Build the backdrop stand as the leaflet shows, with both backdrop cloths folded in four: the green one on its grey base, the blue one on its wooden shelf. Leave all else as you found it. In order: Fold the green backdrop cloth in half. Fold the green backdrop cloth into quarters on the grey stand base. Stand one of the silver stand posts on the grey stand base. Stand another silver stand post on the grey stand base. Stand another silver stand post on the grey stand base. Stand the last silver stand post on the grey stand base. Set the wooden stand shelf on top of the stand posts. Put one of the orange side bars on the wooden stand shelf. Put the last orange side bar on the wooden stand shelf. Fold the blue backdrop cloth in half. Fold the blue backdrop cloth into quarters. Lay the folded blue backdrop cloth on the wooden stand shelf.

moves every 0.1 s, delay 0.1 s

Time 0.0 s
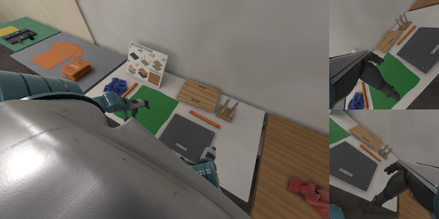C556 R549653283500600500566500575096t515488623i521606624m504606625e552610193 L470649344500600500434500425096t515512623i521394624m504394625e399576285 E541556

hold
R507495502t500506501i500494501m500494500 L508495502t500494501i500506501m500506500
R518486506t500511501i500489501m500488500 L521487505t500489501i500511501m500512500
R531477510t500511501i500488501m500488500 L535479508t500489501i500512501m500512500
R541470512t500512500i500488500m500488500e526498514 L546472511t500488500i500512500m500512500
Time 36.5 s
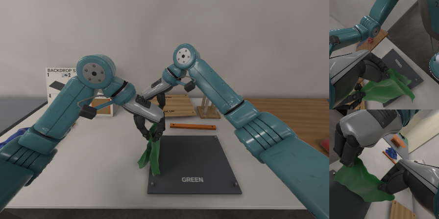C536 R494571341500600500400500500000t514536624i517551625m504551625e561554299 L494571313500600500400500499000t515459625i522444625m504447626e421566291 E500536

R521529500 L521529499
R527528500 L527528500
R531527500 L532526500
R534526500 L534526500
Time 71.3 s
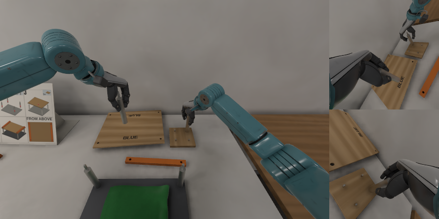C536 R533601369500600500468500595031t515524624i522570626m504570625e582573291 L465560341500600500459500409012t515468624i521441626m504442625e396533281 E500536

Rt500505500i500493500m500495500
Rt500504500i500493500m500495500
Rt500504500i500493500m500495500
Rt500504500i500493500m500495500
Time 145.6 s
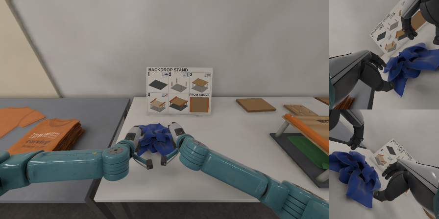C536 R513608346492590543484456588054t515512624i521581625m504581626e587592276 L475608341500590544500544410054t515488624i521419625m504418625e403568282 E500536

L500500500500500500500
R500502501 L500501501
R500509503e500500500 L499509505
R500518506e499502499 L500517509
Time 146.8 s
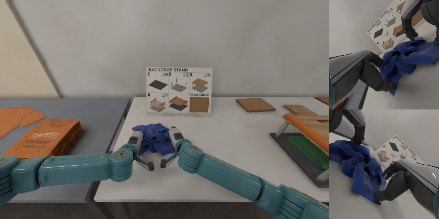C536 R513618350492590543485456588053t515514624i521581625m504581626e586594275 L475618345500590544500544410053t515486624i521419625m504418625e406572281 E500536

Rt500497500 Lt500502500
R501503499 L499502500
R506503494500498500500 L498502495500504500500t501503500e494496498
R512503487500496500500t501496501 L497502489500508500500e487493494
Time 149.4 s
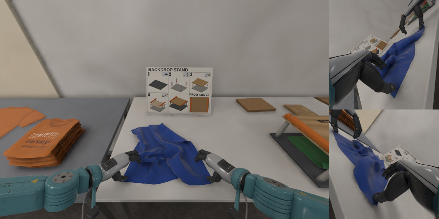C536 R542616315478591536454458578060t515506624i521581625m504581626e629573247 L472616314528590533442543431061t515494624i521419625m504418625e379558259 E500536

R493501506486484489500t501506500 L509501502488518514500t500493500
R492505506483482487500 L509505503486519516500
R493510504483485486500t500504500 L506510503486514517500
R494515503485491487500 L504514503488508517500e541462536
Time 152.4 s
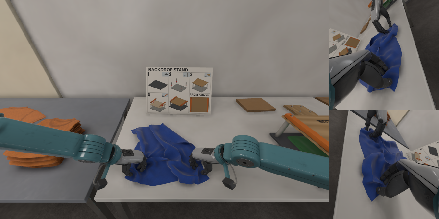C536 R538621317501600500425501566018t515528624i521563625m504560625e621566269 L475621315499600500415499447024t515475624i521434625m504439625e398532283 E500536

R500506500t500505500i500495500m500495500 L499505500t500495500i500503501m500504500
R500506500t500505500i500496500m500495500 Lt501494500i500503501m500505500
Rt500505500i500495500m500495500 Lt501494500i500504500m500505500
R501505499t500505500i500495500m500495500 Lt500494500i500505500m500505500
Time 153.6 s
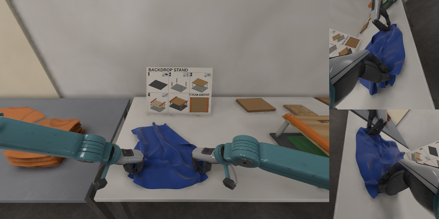C536 R538621317501600500425501566000t515534625i521549625m504547626e621566269 L475621314499600500415499447000t515463626i521448626m504452626e398532283 E500536

Lt502482494i499508497m501505497
Ri498489495 L500505500t502476491i498512495m501507496
R500505499 L500505500t502476491
hold
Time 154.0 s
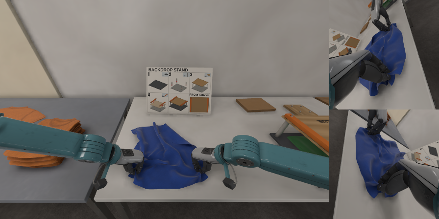C536 R538621317501600500425501566000t515534625i520548625m505547626e621566269 L475621315499600500415499447000t515462625i522449626m504452626e398532283 E500536

hold
R501504500 L499504500
R501499500 L499499500
R501492500 L499492500e496498496
R500483499 L500483500e492496493
R500478499 L501478499e493494493
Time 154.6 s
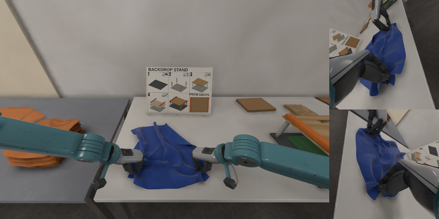C536 R538620317501600499425501567000t515534625i518548625m505547625e621565268 L475620314499600500415499447000t515462625i521449626m504452626e397531282 E500536

R500481500 L500481500e494494494
R500486501 L500485501e495496495
R500492500 L500492500e499497498
hold
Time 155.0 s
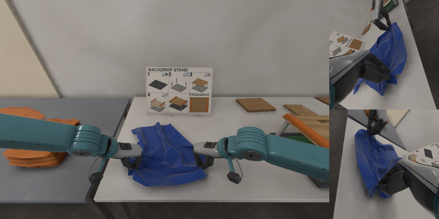C536 R538612317501600500425501567000t515535624i518549625m505542623e622562269 L475612314499600500415499447000t515462625i521449626m504452626e395529280 E500536

hold
hold
hold
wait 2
R500492509502501502500 L500492509502498498500e494506496
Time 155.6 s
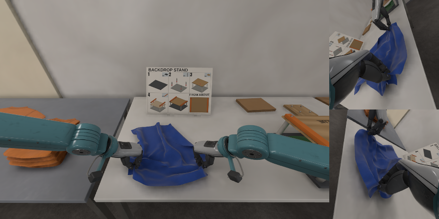C536 R538611317501600500425501567000t515535624i518549625m505541622e622562269 L475611314499600500415499447000t515462625i521449626m504452626e395529280 E500536

R500482519504502504500 L499482520504495495500e489507492
R500473527507503506500 L498474529506493493500e492501493
R500469532508503508500 L498469534507492491500
R501466535509504509500 L498465537508492491500
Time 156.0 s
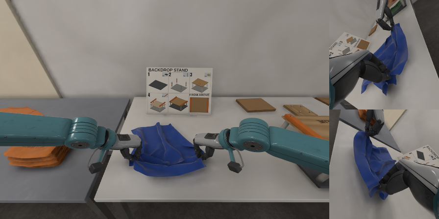C536 R538604324495600505427493568000t515535624i518549625m505541622e622560270 L475604322505600505419507442000t515462625i521449626m504452626e392530278 E500536

R500464536509504509500 L498465538508491490500
R500465535509504509500 L499465538508491490500
R500465536509504509500 L499466538509491491500
R500465535510504509500 L498465537509491491500e501500501
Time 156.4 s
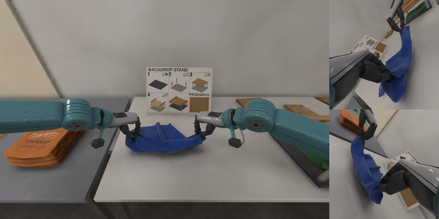C536 R538589339483597519433475570000t515535624i518549625m505541622e621557272 L475589338518597518429525434000t515462625i521449626m504452626e391529276 E500536

R500464534510504508500e494493508 L498464536509491491500e503499502
R500462532510505508500 L499461533510492491500
R501459529511506508500 L499460530511492491500
R501458526512507508500 L498458527511492492500
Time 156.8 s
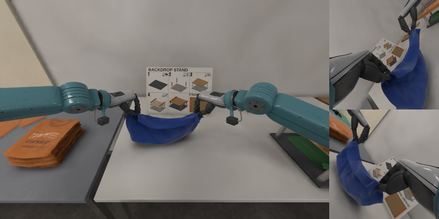C536 R537573355473590533442457569000t515535624i518549625m505541622e618555276 L474573354527590533442543430000t515462625i521449626m504452626e392529277 E500536

R501456524512508508500 L498456525512492492500
R502455523512508507500 L498455524513492492500
R502455524513508507500 L498456523512492493500
R501456524512508508500 L498456524512492493500e508503508
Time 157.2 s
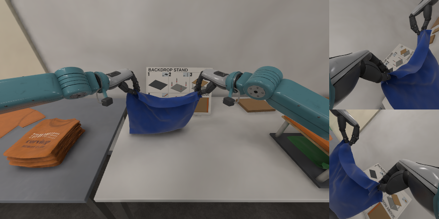C536 R538554366468580551455440566000t515536624i518549625m505541622e615554280 L474554366532579552457561433000t515462625i521449626m504452626e392532278 E500536

R501457524512508508500e486496512 L499456525512493493500e509502510
R501458527512507507500 L499458527512493493500e514503512
R501460530511507506500 L499461530511493493500
R501467535509506505500 L499466535510494495500
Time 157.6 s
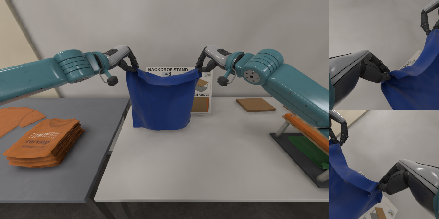C536 R538534378466566567470424558000t515536624i518549625m505541622e609552285 L473534378533566567471575441000t515462625i521449626m504452626e397532282 E500536

R501471538508505504500 L499471538508496496500
R501477535507504502500 L499477534507497497500
R501483527505503501500 L499483526505497498500
R501491514503501501500 L499491515
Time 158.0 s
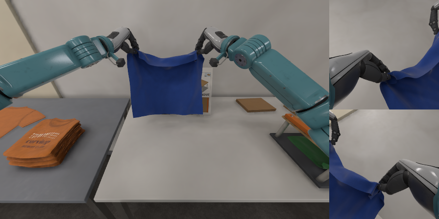C536 R538521393468555577479417551000t515536624i518549625m505541622e598547292 L473521393532555577479583449000t515462625i521449626m504452626e407532289 E500536

R501497505
hold
L500500500501500500500
L500500500
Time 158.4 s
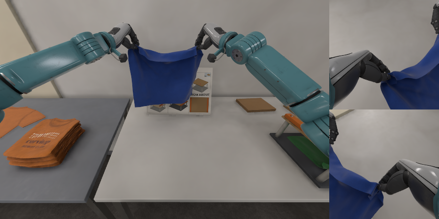C536 R539519397468553578480415549000t515536624i518549625m505541622e595545293 L472519397532554578481584450000t515462625i521449626m504452626e411531291 E500536

hold
hold
hold
hold
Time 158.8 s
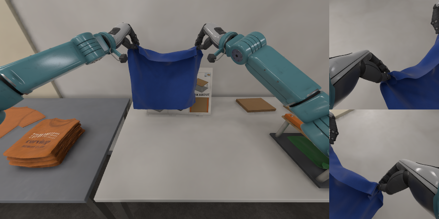C536 R539519397468553578480415549000t515536624i518549625m505541622e595546293 L473519397531553579481585451000t515462625i521449626m504452626e411532291 E500536

hold
hold
hold
hold
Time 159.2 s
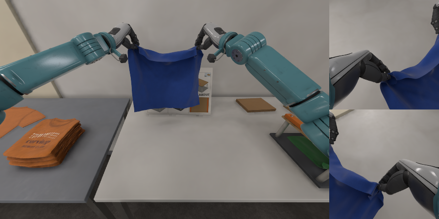C536 R539519397468553578480415549000t515536624i518549625m505541622e595546293 L473519397531553579481585451000t515462625i521449626m504452626e411532291 E500536

hold
hold
hold
hold
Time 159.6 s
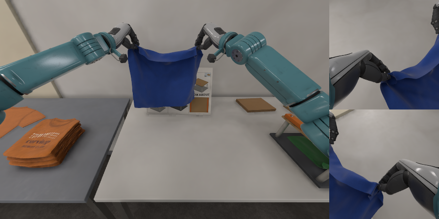C536 R539519397468553578480415549000t515536624i518549625m505541622e595546293 L472519397531553579481585451000t515462625i521449626m504452626e410532291 E500536

hold
hold
hold
hold
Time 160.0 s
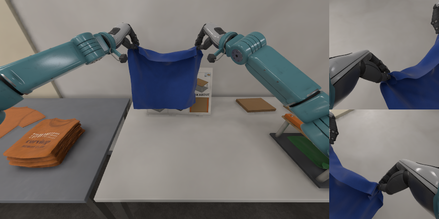C536 R539519397468553578480415549000t515536624i518549625m505541622e595546293 L472519397531553579481585451000t515462625i521449626m504452626e410532291 E500536

hold
hold
hold
hold
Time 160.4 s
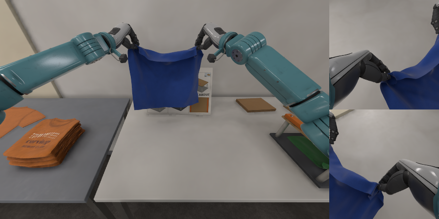C536 R539519397468553578480415549000t515536624i518549625m505541622e595546293 L472519397531553579481585451000t515462625i521449626m504452626e410532291 E500536

hold
hold
hold
hold
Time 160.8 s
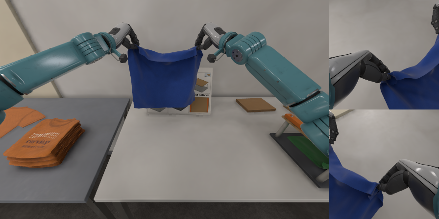C536 R539519397468553578480415549000t515536624i518549625m505541622e595546293 L472519397531553579481585451000t515462625i521449626m504452626e411532291 E500536

hold
hold
hold
hold
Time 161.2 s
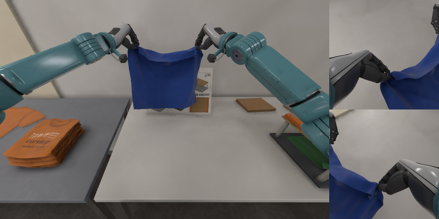C536 R539519397468553578480415549000t515536624i518549625m505541622e595546293 L472519397531553579481585451000t515462625i521449626m504452626e411532291 E500536

hold
hold
hold
hold
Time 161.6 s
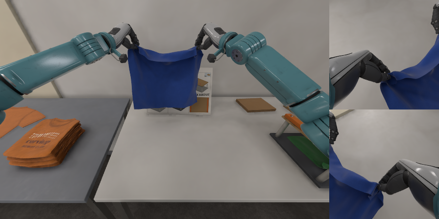C536 R539519397468553578480415549000t515536624i518549625m505541622e595546293 L472519397531553579481585451000t515462625i521449626m504452626e411532291 E500536

hold
hold
hold
hold
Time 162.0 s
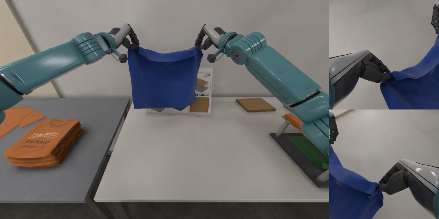C536 R539519397468553578480415549000t515536624i518549625m505541622e595546293 L472519397531553579481585451000t515462625i521449626m504452626e411532291 E500536

hold
hold
hold
hold
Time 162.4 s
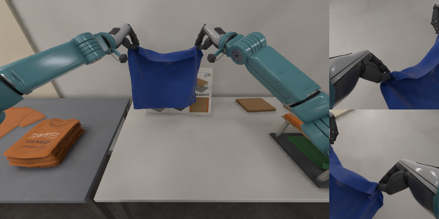C536 R539519397468553578480415549000t515536624i518549625m505541622e595546293 L472519397531553579481585451000t515462625i521449626m504452626e411532291 E500536

hold
hold
hold
hold
R501508501 L500508502
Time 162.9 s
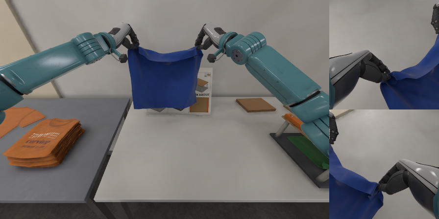C536 R539519397468553578480415549000t515536624i518549625m505541622e595546293 L472519397531553579481585451000t515462625i521449626m504452626e411532291 E500536

R501517502 L500517503
R501526501499500500500 L500526501499501501500
R501531495498500499500 L500531495497501501500
R501534483495498497500 L500535483495502502500e483510491
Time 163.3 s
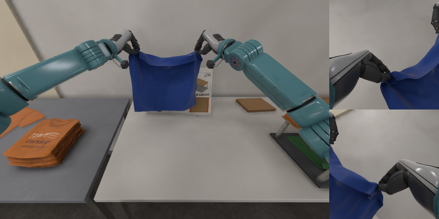C536 R539525398468554578480416550000t515536624i518549625m505541622e595550293 L473525397532554578480584450000t515462625i521449626m504452626e410536291 E500536

R501536473492497496500 L500536473493503504500e477505487
R500538466491496496500 L499537466491503505500
R500539463490496495500 L500540463489504505500
R500539462489496495500e525506481 L500540462489504505500
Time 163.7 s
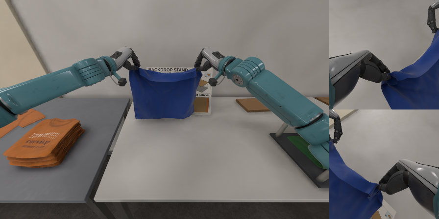C536 R539541387468562571474422557000t515536624i518549625m505541622e603558287 L472541387531562572474578443000t515462625i521449626m504452626e402540286 E500536

R499539462489496495500e523504481 L500539462489504505500
R499539462489496495500 L500539462489505505500
R500539463489496495500 L500538463489505505500
R500540463489495494500 L500539463489504506500
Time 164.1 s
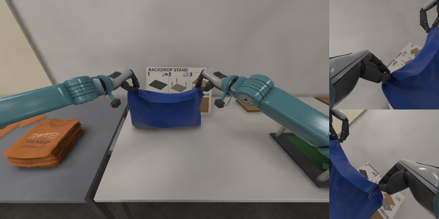C536 R539558370470575559465433566000t515536624i518549625m505541622e613561279 L472558370530575559465567434000t515462625i521449626m504452626e393542279 E500536

R500539463488495493500 L501539462489505507500e489496489
R499538462488494492500 L501539462488506508500
R499539462487493492500 L500538463487506509500
R499538462487494491500 L501538463487506509500
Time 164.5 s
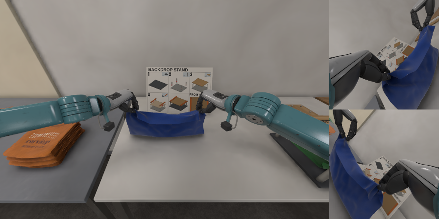C536 R539575354474586544454449573000t515536624i518549625m505541622e620562272 L473575353526586544455551427000t515462625i521449626m504452626e388541274 E500536

R499539463487494491500 L501538463488506509500
R498539463487493491500e505499493 L501539462487507510500
R499538463488493491500e503499495 L501538462487507510500
R499538462488494491500t503519493e502502496 L502538462488506509500
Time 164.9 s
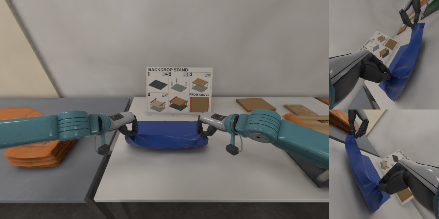C536 R539593337483595525442470575000t514536624i518549625m505541622e623562267 L473593336517595525442530424000t515462625i521449626m504452626e386541272 E500536

R499539462488494491500 L502539463488506509500
R499537464488494491500 L501537464488506509500
R499534466490495492500 L501533465490505508500e504504505
R498527472493496495500 L501528471493504505500
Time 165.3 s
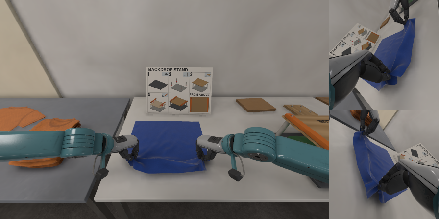C536 R540609320495600507432491573000t514537624i518549625m505541622e624564265 L473609320505600507432509427000t515462625i521449626m504452626e387544274 E500536

R499522480496498497500 L501522480496502503500
R500516489 L500516490498501501500
R500511496 L500511497
R500506500499500500500 L500506500
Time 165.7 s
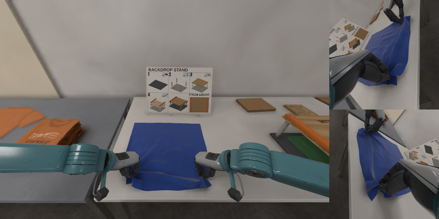C536 R539619310500600501429499571000t514537624i518550625m505541622e623568264 L473619310500600500429500429000t515462625i521449626m504452626e389547275 E500536

L500502500
hold
hold
hold
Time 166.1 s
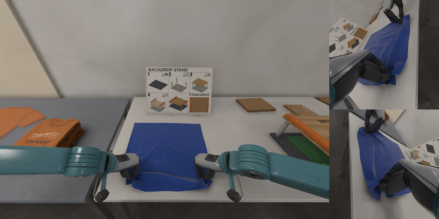C536 R539621310500600500429500571000t514537624i518550625m505541622e623568264 L473621310500600500429500429000t515462625i521449626m504452626e389548275 E500536

Rm500499500
Rt502510496i502494497m499508502 Lt502487495i499504498m500499499
Rt501492500i502511501m499528506 Lt501507499i500482502m500485501
Rt501477501i502524501m499538504 Lt500524500i500476501m500467502
Rt500473501i502529500m500530502 Lt500529500i500475500m500472501
Rt500481500i501521499m501515498 Lt500521500i500483498m500485498
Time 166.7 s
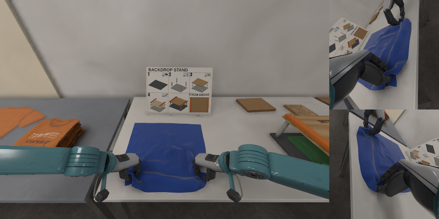C536 R539621310500600500429500571027t515525625i520565626m504570627e623568264 L473621310500600500429500429028t515474625i521431627m504430628e389548275 E500536

Ri501511499m500510498 Lm500493497
Rt500498500m500505500
Lm500497500
hold
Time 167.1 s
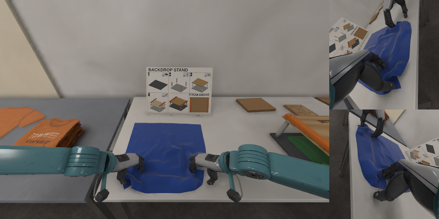C536 R539621310500600500429500571055t515512625i521581625m504582625e623568264 L473621310500600500429500429054t515488625i521419625m504419625e389548275 E500536

Rm500499500
hold
R500499500 L500499500
R500491500 L500492500
R501482501 L500482501500499500500
R503477507500503500500 L498477507500496500500
R505476515500508500500 L495477516500492501500
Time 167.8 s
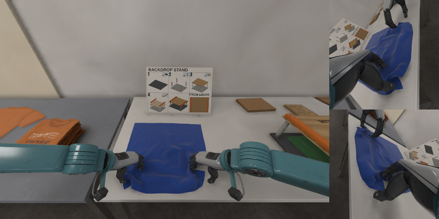C536 R540617310500600500429500571054t515512625i521581625m504581625e624567264 L473617310500600500430500429054t515488625i521419625m504419625e388546274 E500536

R508482528500515500500 L492483529499485500500e504488505
R511491540500521500500 L489491540499479500500e510493510
R512497548500525500500 L487497548500475500500e513499513
R513499551500527500500 L486500550501473500500
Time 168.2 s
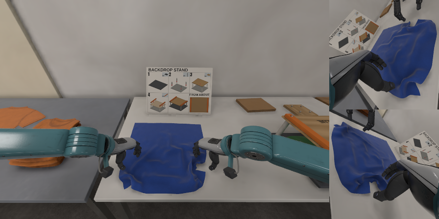C536 R543610322500600500445500584054t515512625i521581625m504581625e621565268 L469610322500600499446499416054t515488625i521419625m504419625e390542276 E500536

R514500551501528500500e480502520 L486500550501472500500
R514500550501527499500 L486500549500473501500
R512500542501523499500 L488500543501477501500
R509500533501518500500 L491501533501482500500
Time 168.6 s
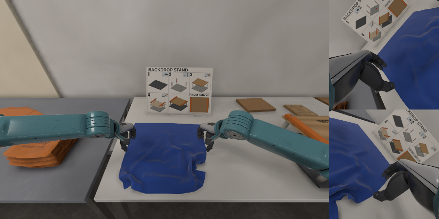C536 R549609344500600500482500598054t515512625i521581625m504581625e613566277 L463610343500600499483499401054t515488625i521419625m504419625e397543283 E500536

R505500519501510500500 L495500519501490500500
hold
hold
hold
